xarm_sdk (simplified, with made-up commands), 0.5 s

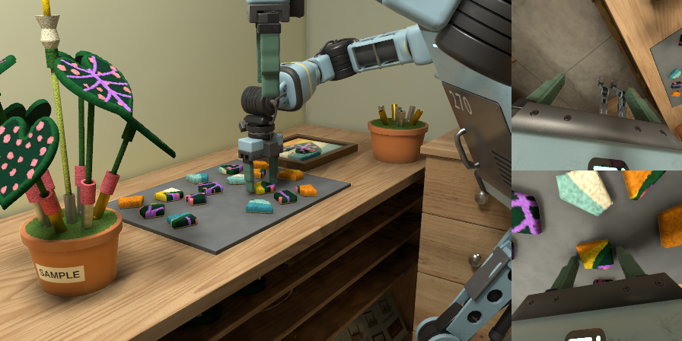R 494 -310 31, -1 0 -100, -76 -66 0, 69. L 512 305 373, -1 -1 -100, 0 -100 1, 110. Base. Camera 553 1019 470, -3 -96 -29, -100 4 -2
right.set_servo_cartesian([494.1, -309.8, 30.9, 179.9, 0.4, -49.1])
right.set_gripper_position(533)
left.set_servo_cartesian([512.2, 304.6, 372.9, 179.7, 0.3, 0.0])
left.set_gripper_position(850)
base.move(0.0, 0.0, 0.0)

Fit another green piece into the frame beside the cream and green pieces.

right.set_servo_cartesian([494.1, -309.8, 26.9, 180.0, 0.3, -49.1])
right.set_gripper_position(510)
base.move(0.2, 0.0, 0.0)
